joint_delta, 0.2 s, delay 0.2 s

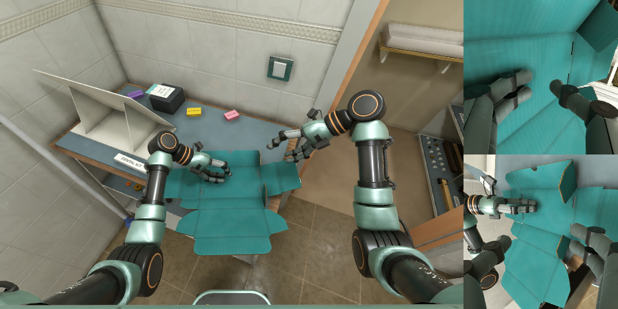R joints 25 14 103 63 -112 115, 506 -148 184, 5 68 -73, 8 -73 -68, 70, tips 0 -44 146, 12 42 147, -12 43 147. L joints 19 -6 83 43 -99 98, 512 24 43, -2 -74 -67, -3 -67 74, 20, tips 0 19 146, 12 -18 147, -12 -18 147. Torso joints 742. Base. Head 0 52. Camera 122 -1 657, 62 0 -79, 0 -100 0

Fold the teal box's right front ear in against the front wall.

R504476492484495502502t500496500i500504500m500503500 L493506485514509488519t500500500i500483502m500479502 T499 B500500500
